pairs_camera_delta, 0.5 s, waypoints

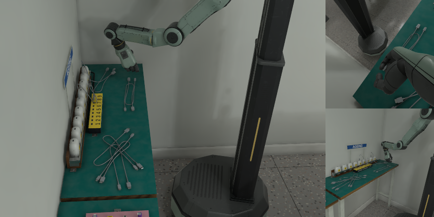R -154 -248 2198, 21 21 95, 32 91 -27, 5, tips 22 39 129, 24 74 131, 8 53 89, -13 48 80. Base. Camera 1114, 4 -83 -56

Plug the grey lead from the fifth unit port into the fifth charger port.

position x=-7 y=+23 z=+6 rotation rx=-18.4 ry=-20.4 rz=-19.4 grip=-1 thumb thumb_x=+0 thumb_y=+0 thumb_z=+0 index index_x=+0 index_y=+0 index_z=+0 middle middle_x=+0 middle_y=-1 middle_z=+0 ring ring_x=+0 ring_y=+0 ring_z=+0 | base forward=-1 left=+0 turn_left=+0.0
